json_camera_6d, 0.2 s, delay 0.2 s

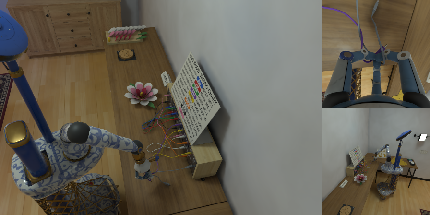R -84 402 1394, 19 79 58, -18 61 -77, 0, tips 0 -10 133, 6 2 130, -6 6 134. Base. Camera 1430, 5 -67 -74
{"arm": {"position": [-0.084, 0.402, 1.394], "rotation": [0.966, -0.040, -0.255, -0.178, 0.612, -0.771], "gripper": 0.000, "thumb": [0.000, -0.010, 0.133], "index": [0.006, 0.002, 0.130], "middle": [-0.006, 0.006, 0.134]}, "base": [0.000, 0.000, 0.000]}

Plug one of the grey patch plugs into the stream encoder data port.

{"arm": {"position": [-0.115, 0.322, 1.428], "rotation": [0.990, -0.126, -0.071, 0.031, 0.667, -0.744], "gripper": 0.000, "thumb": [0.000, 0.001, 0.125], "index": [-0.004, -0.002, 0.123], "middle": [0.008, -0.004, 0.120]}, "base": [0.000, 0.000, 0.000]}
